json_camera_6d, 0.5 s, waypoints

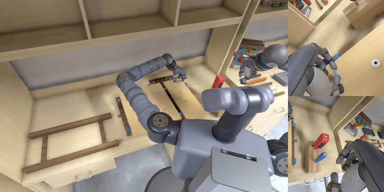R 443 -74 750, -1 69 73, 28 -69 66, 10, tips 18 29 106, 18 65 108, 6 43 74, -10 40 66, -22 39 59. L 244 -99 1154, -1 69 73, -97 17 -17, 5, tips 17 -33 106, 19 -60 108, 6 -44 64, -10 -42 58, -22 -41 52. Base. Camera 1624, 1 -69 -72
{"right": {"position": [0.443, -0.074, 0.750], "rotation": [-0.959, -0.211, 0.188, 0.283, -0.694, 0.662], "gripper": 0.010, "thumb": [0.018, 0.029, 0.106], "index": [0.018, 0.065, 0.108], "middle": [0.006, 0.043, 0.074], "ring": [-0.010, 0.040, 0.066], "little": [-0.022, 0.039, 0.059]}, "left": {"position": [0.244, -0.099, 1.154], "rotation": [0.244, 0.707, -0.663, -0.970, 0.173, -0.171], "gripper": 0.005, "thumb": [0.017, -0.033, 0.106], "index": [0.019, -0.060, 0.108], "middle": [0.006, -0.044, 0.064], "ring": [-0.010, -0.042, 0.058], "little": [-0.022, -0.041, 0.052]}, "base": [0.000, 0.000, 0.000]}

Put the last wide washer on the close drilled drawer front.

{"right": {"position": [0.443, -0.074, 0.750], "rotation": [-0.959, -0.211, 0.189, 0.283, -0.695, 0.661], "gripper": 0.010, "thumb": [0.017, 0.029, 0.106], "index": [0.018, 0.065, 0.108], "middle": [0.006, 0.043, 0.074], "ring": [-0.010, 0.040, 0.066], "little": [-0.021, 0.039, 0.059]}, "left": {"position": [0.270, -0.021, 1.062], "rotation": [0.109, 0.719, -0.686, -0.994, 0.077, -0.077], "gripper": 0.000, "thumb": [0.018, -0.036, 0.105], "index": [0.019, -0.056, 0.106], "middle": [0.006, -0.044, 0.065], "ring": [-0.010, -0.042, 0.058], "little": [-0.021, -0.041, 0.053]}, "base": [0.000, 0.000, 0.000]}
